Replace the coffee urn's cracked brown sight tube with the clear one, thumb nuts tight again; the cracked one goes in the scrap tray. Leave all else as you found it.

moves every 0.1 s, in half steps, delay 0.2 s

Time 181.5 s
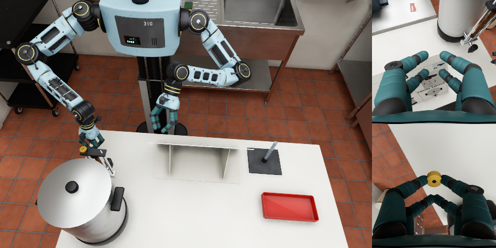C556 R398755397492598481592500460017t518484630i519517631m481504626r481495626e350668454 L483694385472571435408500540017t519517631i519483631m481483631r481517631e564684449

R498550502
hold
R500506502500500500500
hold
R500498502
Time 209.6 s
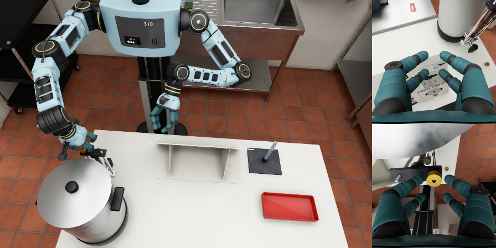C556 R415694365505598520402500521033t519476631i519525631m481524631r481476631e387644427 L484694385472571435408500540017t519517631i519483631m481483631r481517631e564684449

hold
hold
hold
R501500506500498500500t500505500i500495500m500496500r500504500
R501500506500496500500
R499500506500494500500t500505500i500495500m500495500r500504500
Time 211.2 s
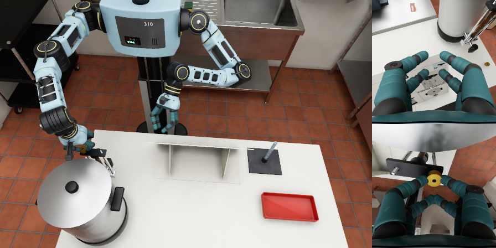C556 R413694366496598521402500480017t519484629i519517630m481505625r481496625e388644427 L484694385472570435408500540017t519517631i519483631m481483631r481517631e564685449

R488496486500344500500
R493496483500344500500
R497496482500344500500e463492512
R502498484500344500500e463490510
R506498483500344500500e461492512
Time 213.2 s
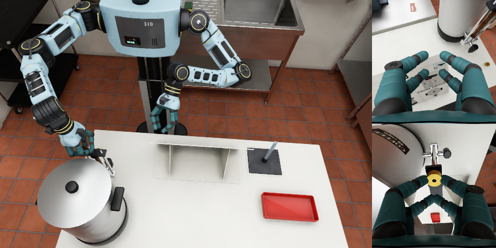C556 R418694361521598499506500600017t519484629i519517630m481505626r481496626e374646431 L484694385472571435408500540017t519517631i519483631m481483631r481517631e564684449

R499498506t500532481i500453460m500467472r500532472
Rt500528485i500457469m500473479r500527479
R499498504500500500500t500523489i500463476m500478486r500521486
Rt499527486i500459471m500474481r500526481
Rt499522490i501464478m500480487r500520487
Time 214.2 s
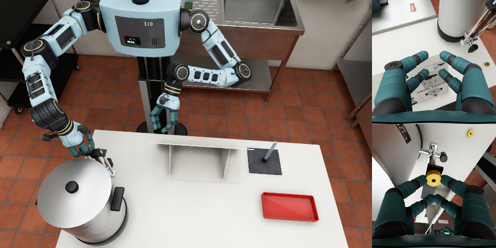C556 R418693362521598504482500598019t519482630i519517631m481506627r481494627e376646430 L484694385472571435408500540017t519517631i519483631m481483631r481517631e564684449

R497480492500586500500t500494499i500505499m500510501r500490501
R496474488500614500500t500493500i500506500m500513503r500487503
R494476487500632500500t500496500i500503500m500512503r500488503
R490484487500640500500t500499501m500509503r500491503
R488492490500642500500r500494502e493482505
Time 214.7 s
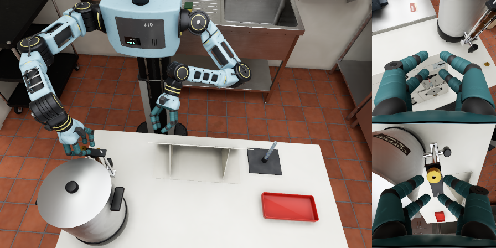C556 R418690360520598493533500595033t519475630i519524631m481517629r481484629e373644432 L484694385472571435408500540017t519517631i519483631m481483631r481517631e564685449

R487496494500644500500m500504501
R483496496498644500500
R482498499498644500500
R482498503498644498500r500499500
R483500507500644498500e528490488
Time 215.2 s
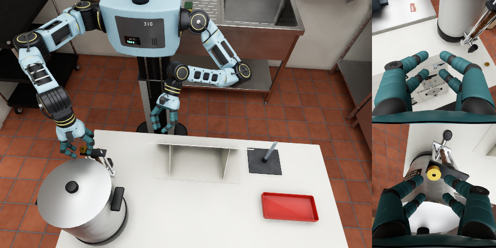C556 R415689357504598480598500522033t519475631i519524631m481524631r481476631e370641433 L484694385472570435408500540017t519517631i519483631m481483631r481517631e564684449

R483498511500644500500e538484484
R484498513500644500500
R486498516500644500500
R491498520498644500500
R493500521498644500500
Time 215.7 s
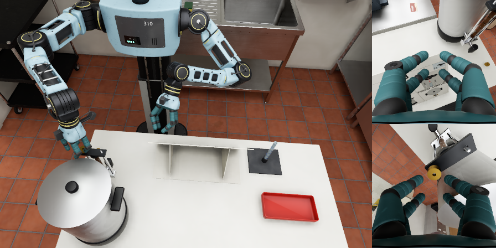C556 R411689358487598485576500435033t519475631i519524631m481524631r481475631e376639431 L484694385472571435408500540017t519517631i519483631m481483631r481517631e564684449

R497504521500644502500e549506487
R501510522500644500500e545506487
R505516521500642500500
R507520521500642500500
R511520519500642502500
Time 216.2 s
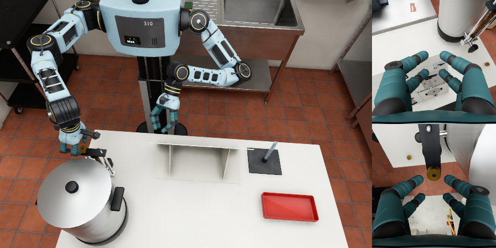C556 R409690362480598504483500401033t519475631i519524631m481524631r481475631e384639428 L484694385472571435408500540017t519517631i519483631m481483631r481517631e564684449

R512516514500644500500
R514508512500644502500
R516504510500644500500e498506500
R517500506500644500500
R513500504500620500500
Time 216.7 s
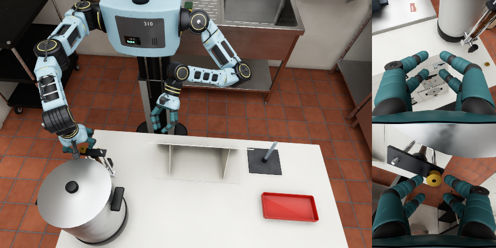C556 R412693365493598519407500463033t519475631i519524631m481524631r481475631e389643427 L484694385472571435408500540017t519517631i519483631m481483631r481517631e564684449

R509498503500576500500
hold
hold
hold
hold
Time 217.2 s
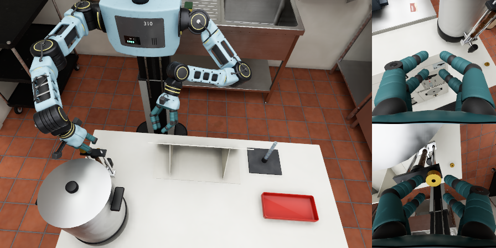C556 R415693365508598520407500536033t519475631i519524631m481524631r481475631e386644427 L484694385472571435408500540017t519517631i519483631m481483631r481517631e564684449

R499498506500498500500t500505500i500495500m500495500r500505500
R499498506500496500500i500491500
R499498506500494500500t500505500i500496500m500495500r500505500
R499498504498492500500t500505500i500496500m500495500r500505500
R499500504498488500500t500505500i500501500m500495500r500505500
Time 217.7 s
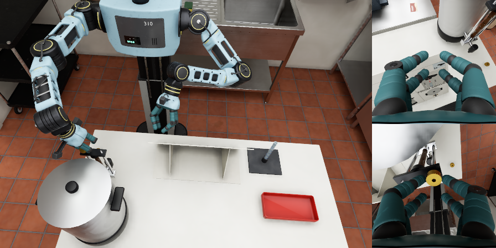C556 R415693365508598520407500536026t519479631i519521631m481521631r481479631e385644427 L484694385472571435408500540017t519517631i519483631m481483631r481517631e564684449

R497500505500478500500t500508497i500488496m500489496r500512496
R493500505500456500500t500523488i500464480m500467481r500533481
R489498506500430500500t500534477i500451460m500456462r500544462
R484498504500398500500t500532480i500453462m500466471r500534471
R482496501500372500500t500529482i500454465m500470475r500530475
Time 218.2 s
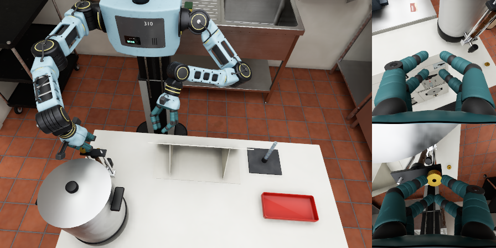C556 R415694366504598521402500518018t519484630i519518631m481505626r481495626e386644427 L484694385472571435408500540017t519517631i519483631m481483631r481517631e564684449

R479496497500354500500m500470476e510490498
R481496493500346500500t500529483e498482502
R484496488500344500500
R488496486500344500500t500530482i500454464m500469475r500531474
R492496485500344500500
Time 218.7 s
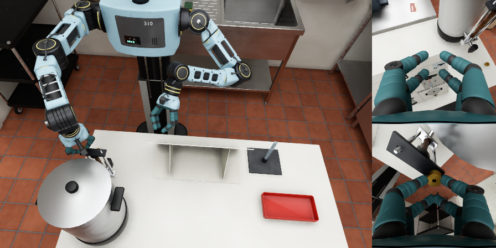C556 R411694365488598517420500440017t519484630i519517630m481505626r481495626e388643427 L484694385472570435408500540017t519517631i519483631m481483631r481517631e564684449

R496496484500344500500
R502496484500344500500e458492515
R506496485500346500500e461494512
R510496486500346500500e462496514
R515496490502344500500e466500513
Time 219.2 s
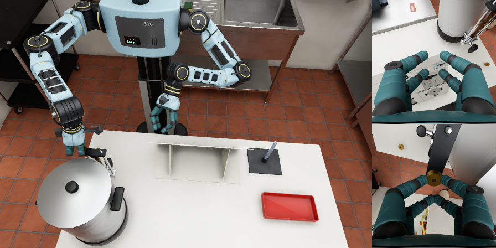C556 R409693360480598493530500405017t519484630i519517630m481505626r481495626e380641429 L484694385472571435408500540017t519517631i519483631m481483631r481517631e564684449

R517494493502344500500
R520496497500344500500
R521496503500344500500
R521494507500344500500
R520494511500344500500e494510503
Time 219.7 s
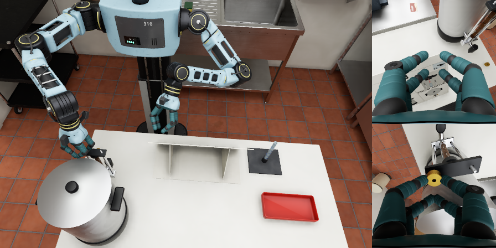C556 R412693357494598480596500473017t519484630i519517630m481505626r481495626e372641432 L483694384472571435408500540017t519517631i519483631m481483631r481517631e564684449

R517494516500344500500
R515494520500344500500
R512494523500344500500
R506494523500344500500e534506483
R502494524500352500500
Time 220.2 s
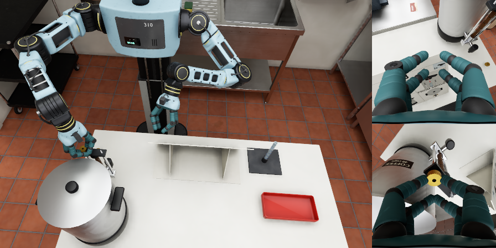C556 R417693358516598486566500575017t519484630i519517630m481505626r481495626e370644433 L484694385472571435408500540017t519517631i519483631m481483631r481517631e564685449

R501494520500394500500
R500500512500442500500i500454463m500469474
hold
hold
Ri501454462r500532473
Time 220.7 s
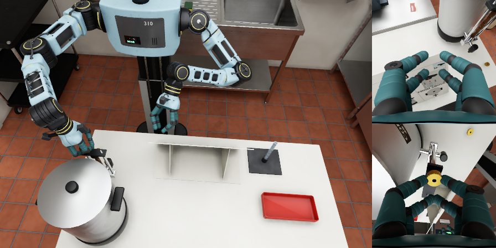C556 R418693362521598504482500598017t519484630i519517630m481505626r481495626e375645431 L484694385472571435408500540017t519517631i519483631m481483631r481517631e564684449

hold
R501486504
R499466504
R503452522500506500500
R512452553500516500500
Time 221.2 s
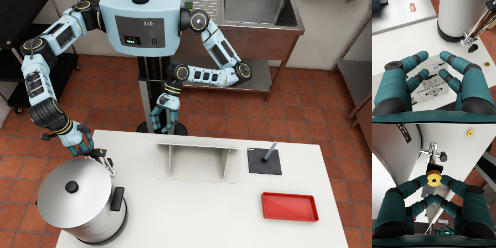C556 R418693362521598504481500598017t519484630i519517630m481505626r481495626e376645430 L484694385472571435408500540017t519517631i519483631m481483631r481517631e564684449

R521482584500540500500e429496537
R523526600500570500500e414508549
R523570600500596500500
R520602590502612498500
R516622577502620498500
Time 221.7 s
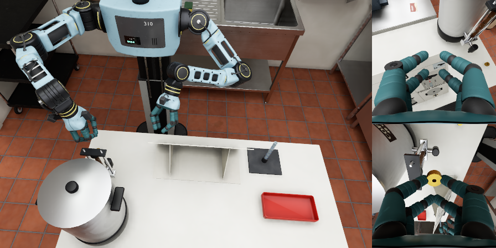C556 R421689374520598497507501600017t519484630i519517630m481505626r481495626e366643436 L484694385472570435408500540017t519517631i519483631m481483631r481517631e564684449

R512634565502622498500
R507640560502622498500i501453461m500468473
R504640556502620498500e499550506
R500642555500620498500e508554501
R500642551500620498500e519560495
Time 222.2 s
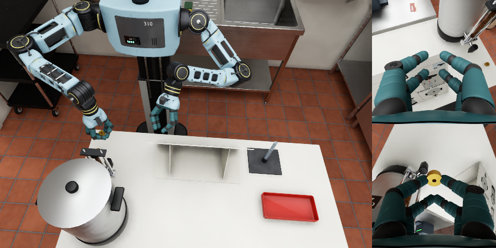C556 R423715388512598483580501560017t519484630i519517630m481505626r481495626e356651443 L484694385472571435408500540017t519517631i519483631m481483631r481517631e564684449

R497644549498620498500
R497644549500620498500
R495646547500610500500
R496644541500596500500
R497630533498570500500
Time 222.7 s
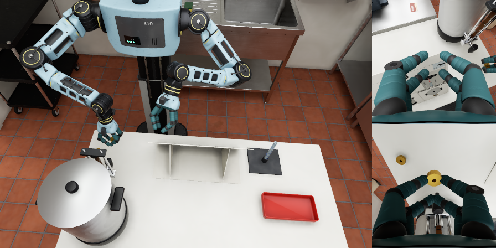C556 R423745398496598480598500480017t519484630i519517630m481505626r481495626e360665442 L484694385472571435408500540017t519517631i519483631m481483631r481517631e564684449

R499606520498542500500
R498572510
R499538504
hold
hold
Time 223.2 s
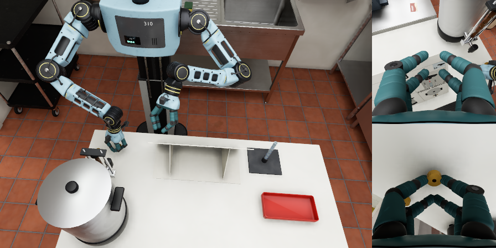C556 R422768402488598483583500444017t519484630i519517630m481505626r481495626e368679444 L484694385472571435408500540017t519517631i519483631m481483631r481517631e564684449

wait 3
R500498500
hold
R502498500t499530483i501453460
hold
hold
Rt501530483i501454461
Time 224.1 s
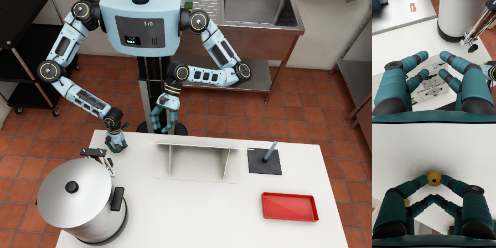C556 R422769402488598483583500444017t519484630i519517630m481505626r481495626e368680444 L484694385472571435408500540017t519517631i519483631m481483631r481517631e564684449

hold
Rt500523489i501461474m500475482r500525482
Rt499508497i500485494m500491495r500509495
R498500502500502500500t499499500i500501500m500501500r500499500
Rt500497500i500503500m500503500r500497500e501494496
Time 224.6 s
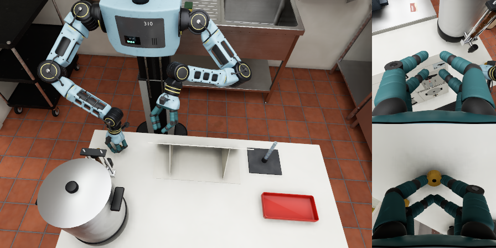C556 R422769402488598483583500444017t518484630i519517630m481505626r481495626e369680444 L484694385472571435408500540017t519517631i519483631m481483631r481517631e564684449

R498494502500500500500t500496500i500505500m500504500r500496500
R500472502t500482500i500517500m500521503r500478503
R500444500498502500500t500471501i500528500m500535505r500465505
R497412494494524499500t501464501i500535500m500544504r500456504
R492392485487550496500t501474500i500529500m500537502r500463502
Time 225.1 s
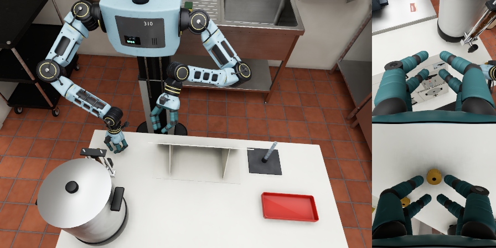C556 R422767402488598483582500443042t518471631i519528631m481518628r481482629e368679443 L484694385472571435408500540017t519517631i519483631m481483631r481517631e564684449

R488380475478586489500r500476499
R487376468469612482500m500512499e476474504
R487374466463628471500t500498500e477478508
R489374465458634464500e477482510
R493378465457632454500e478488513
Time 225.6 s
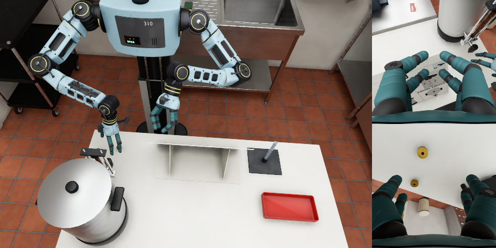C556 R421747398485596478554489417106t519439631i519561631m481559632r481440632e363673444 L484694385472570435408500540017t519517631i519483631m481483631r481517631e564684449

R497380464453628446500
R500384462450624439500
R504386459447618433500
R506388457444614426500
R509390454441610420500e498514510
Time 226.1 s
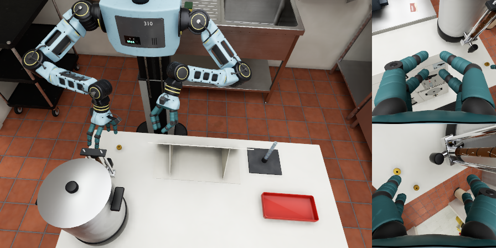C556 R420719389489590459451459423108t519438631i519562631m481561631r481439631e358671447 L484694385472571435408500540017t519517631i519483631m481483631r481517631e564684449

R512390448441606416500e505520505
R515402441443596416500e518524497
R510446430456570436500e523526494
R503500425472542460500e525526492
R499536429e521522493
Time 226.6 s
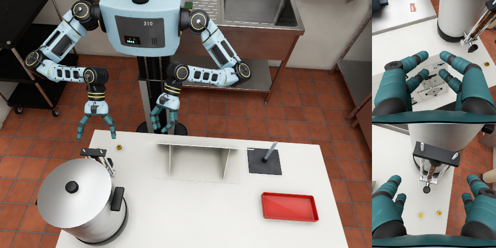C556 R422697378495573431401488495108t519438631i519562631m481561631r481439631e358674449 L484694385472570435408500540017t519517631i519483631m481483631r481517631e564684449

R497544442e517518495
R497532464e512510496
hold
hold
hold
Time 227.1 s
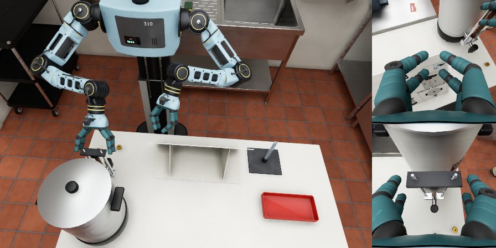C556 R422702365494567426400500508108t519438631i519562631m481561631r481439631e362678447 L484694385472571435408500540017t519517631i519483631m481483631r481517631e564684449

hold
hold
Rt500512500i500488500m500489500r500512500 L500500500
R498502502500500498500
Rt500511500i500489500m500489500r500511500
R499500504500500500500t500504501i500493501m500493501r500507501
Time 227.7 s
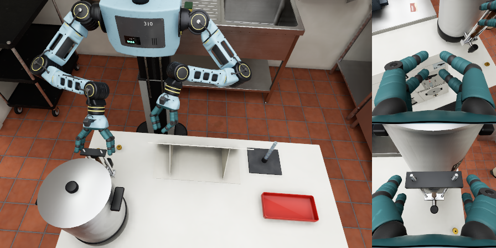C556 R422703365494567426400500508103t519441631i519560631m481559632r481441631e362678447 L484694385472571435408500540017t519517631i519483631m481483631r481517631e564684449

Rt500522500i500464499m500466498r500534498
Rt500541494i500438485m500441484r500559483
Rt500550488i500428473m500437472r500562471
R500496502t500544492i500435480m500466484r500533484 L494496501
R500482502t500536495i500443487m500496500r500503501 L474484500498496500500
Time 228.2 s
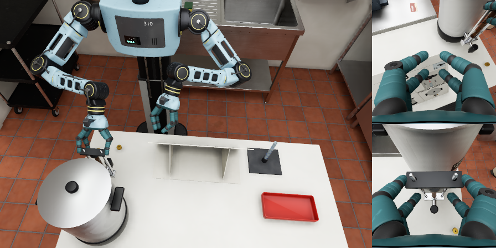C556 R422703365494567426400500508085t519450631i519551632m481522631r481479630e362678447 L484694385472571435408500540017t519517631i519483631m481483631r481517631e564684449

R498466502t500528498i500453493m500505504r500494505 L445468498498492500500
R499450508t500521500i500463498m500514506r500486507 L412454495496488501500
R494442515t500514501i500475500m500522506r500478506 L386448493494484503500e385484406
R474444530498492500500t500506501i500487501m500529504r500471504 L370454494492480503500e380456401
R448452546498486500500t500503501i500493501m500528502r500473502 L364466494490478502500e378432405
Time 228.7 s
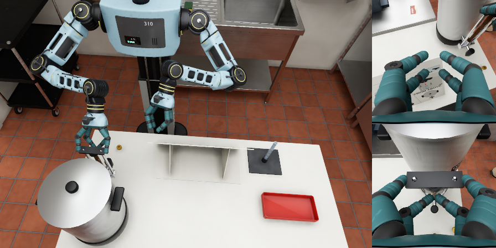C556 R422699365494567426400500508085t519450631i519552632m481510629r481490628e362677447 L477690384474570434407500537017t519517631i519483631m481483631r481517631e556686442

R412468560500482500500t500502501i500496501m500521500r500479500 L360484495490478502500e376420418
R387482568500480500500t500501500i500498500m500514499r500486499 L358502495490478502500e375418434
R369490570500480500500t500505501i500493501m500503500r500497500 L361522493490480503500e373420452
R365496571500480500500t500521500i500469499m500476498r500524498 L367538492492480503500e372428471
R365496571502480500500t500539495i500443488m500449486r500551486 L377554488492482503500e375436487
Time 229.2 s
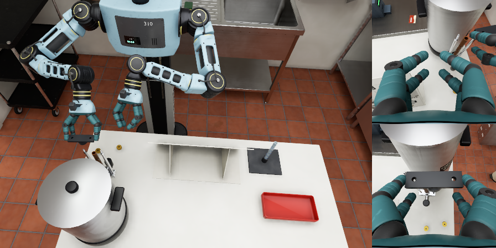C556 R410690374501567425400500499089t519448632i519553632m481545633r481456632e349671457 L449685381484566427402501522017t519517631i519483631m481483631r481517631e530674424

R371498570502480500500t500550488i500428473m500439471r500561471 L392564484492484503500e379444500
R388496562502480500500t500543492i500435480m500464483r500535483 L425564471494488503500e410450506
R409494550500480500500t500535496i500443488m500497501r500503501 L459554460e444458504
R442494531t500527498i500453493m500506504r500494504 L487536466e476472502
R470496515t500520500i500464498m500515506r500485506
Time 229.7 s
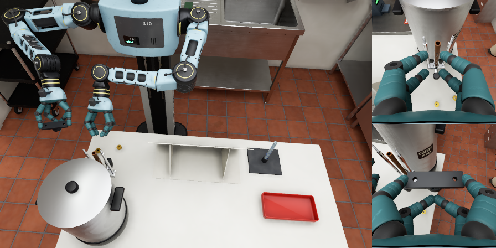C556 R386690386511567426401500486084t519452631i519552632m481505625r481495624e333649490 L425694378493562422400501509017t519517631i519483631m481483631r481517631e504661421

R493498505t500513501i500475500m500523506r500477506
Rt500505501i500487501m500530504r500471505
Rt500502501i500493501m500527502r500473502
Rt500502501i500496501m500520500r500480500
Rt500501500i500498500m500513499r500487499
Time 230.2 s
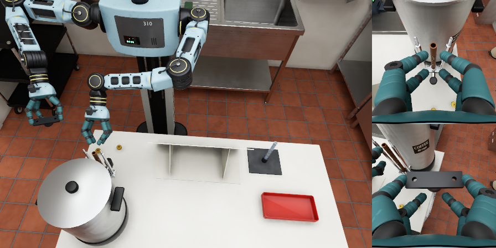C556 R376690391516567427402500479087t519449631i519552632m481527633r481474632e334640499 L422700373494561421400500507017t519517631i519483631m481483631r481517631e501657421

Rt500509501i500488501m500497500r500503500
R505498503t500525499i500462497m500469496r500531496 L509498503
Rt500543493i500437483m500443482r500556481
R505498505t500548490i500430476m500445475r500555474
Rt500540493i500438483m500474488r500525488
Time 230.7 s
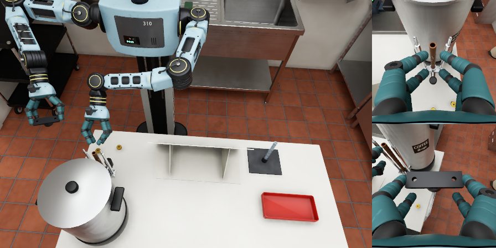C556 R376690391516567427402500479086t519450632i519552632m481537633r481464633e334640499 L422700373494561421400500508017t519517631i519483631m481483631r481517631e502657421

Rt500532496i501447490m500500501r500499502
Rt499525499i501457496m500509505r500490506
Rt499517500i501468499m500518506r500482507 L502500502
Rt500510501i501480501m500526506r500474506 L503506493
Rt500502501i501492501m500531503r500469503 L500520476e488490502
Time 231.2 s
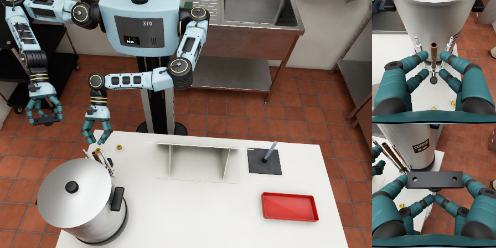C556 R376690391516567427402500479085t519451631i519552632m481508627r481493627e334640499 L423700373494561421400500508017t519517631i519483631m481483631r481517631e502657421

Rt500501501i501495501m500526501r500475501 L500530462e480492503
R502498502t500501500i501497500m500518499r500482499 L499534456500498500500
Rt500503500m500509499r500492499 L501528464
Rt500515501i501478501m500486500r500514500
Rt500532498i501452494m500457492r500542492 L503506493
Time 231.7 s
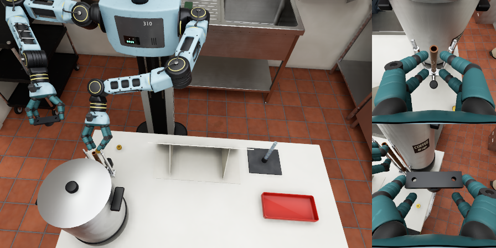C556 R376690391516567427402500479089t518448631i519553632m481544633r481457633e334640499 L422704368495561421400500507017t519517631i519483631m481483631r481517631e500656421

Rt500548490i500430476m500437474r500561474
Rt500544492i500435480m500456480r500543480 L504500499
Rt500536495i500444487m500491497r500509497
Rt500528498i500453493m500506504r500494504 Lt500501500
Rt500521500i500464498m500515506r500485506
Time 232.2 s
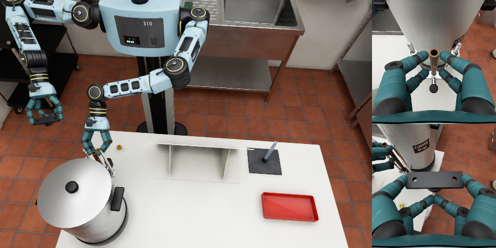C556 R376690392516567427402500479084t518451631i519552632m481505625r481495624e334640499 L422706365495562421400500507017t519516631i519483631m481483631r481517631e499657421

Rt500513501i500475500m500524506r500477506 Lt500496500i500504500m500505500r500495500
Rt500506501i500487501m500530504r500471505 L502500502500502500500
Rt500502501i500494501m500528502r500472502 L502500502t500496500i500504500
Rt500501501i500497501m500521500r500479501 Lt500495497i500510496m500509496r500491496
Rt500501500i500498500m500514499r500487499 Lt500479488i500533480m500530481r500470481
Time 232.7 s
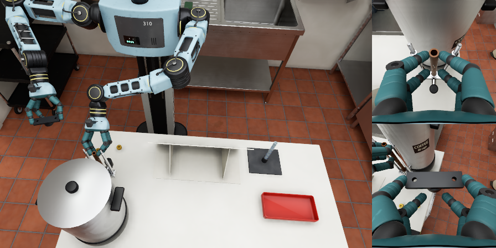C556 R376690391516567427402500479086t518449631i519552632m481527632r481474632e334640499 L422707365495562421400500507013t519514631i519485631m481486631r481514631e499657421

Rt500507501i500489501m500499500r500502500 Lt500468477i500546460m500542462r500458462
Rt500524499i500465498m500471497r500529496 L502488502500498500500t500465474i500548452m500540458r500460458
Rt500541494i500440486m500445484r500554483 L503470504i500549450m500540458r500460458
Rt500548490i500431476m500443475r500556474 L503450504i500549449
Rt500541493i500437482m500470486r500529486 L503438508
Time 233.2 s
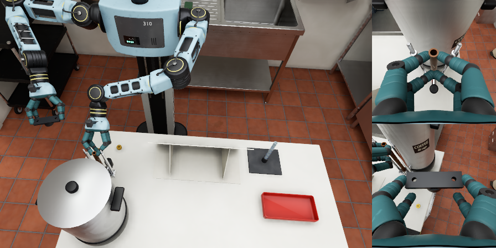C556 R376690391516567427402500479086t518449632i519552632m481539633r481462633e334640499 L422707365494562421400500507007t518511629i519487630m481495627r481504627e499657421

Rt501534496i500445489m500498501r500501502 L504438524
Rt501526499i500455495m500508505r500491506 L506450556
Rt500519500i500466499m500516506r500483507 L509452586
Rt500511501i500478501m500525506r500475506 L512442605
Rt500503501i500490501m500530504r500470504e500500498 L513424613e504454497
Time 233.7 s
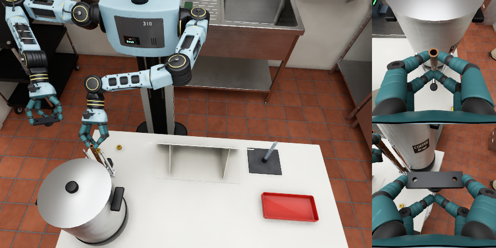C556 R376690391516567427402500479085t519451631i519552632m481507627r481494626e334640499 L422697367495562421400500507007t518511629i519487630m481496627r481504627e501652420

Rt500501500i500493501m500526501r500475501 L514410617e494434503
Rt500501501i500496501m500519500r500482500 L514402617500498500500e491416507
Rt500501500i500498500m500512499r500489499 L513400615e484402517
Rt500510501i500485501m500494500r500506500 L512406607e482396525
Rt500527499i500460497m500465495r500534495 L512418593e482398531
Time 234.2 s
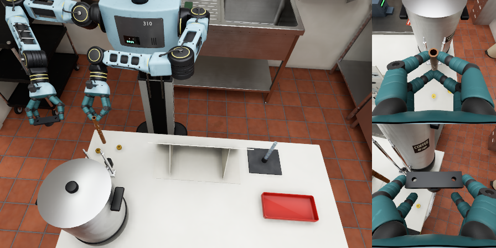C556 R376690391516567427402500479089t519448631i519553632m481543633r481458633e334639499 L424681390494561421400500507007t518511628i519487630m481496627r481504627e503641420

Rt500544493i500436482m500441480r500557480 L511440571e486416530
Rt500548490i500431476m500446475r500553475 L509464543e489446522
Rt500540494i500438484m500477490r500522490
Rt500532497i500447490m500500502r500500502
Rt500525499i500458495m500510505r500491505 Lt500467477i500549448
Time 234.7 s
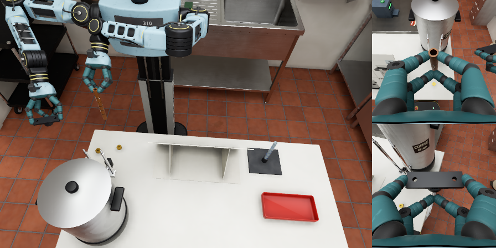C556 R376690392516567427402500479084t519451631i519552632m481505625r481495625e334640499 L426665408494561421400500507007t518511628i519487630m481496627r481504627e500623425

Rt500518500i500469499m500518506r500482506
Rt500510501i500480501m500526505r500474506 Lt500468480m500531476r500469476
Rt500502501i500492501m500531503r500469503 Lm500497501r500503501
Rt500501501i500496501m500526501r500474501 L503498504m500482504r500518504
Rt500501500i500498500m500519499r500482499
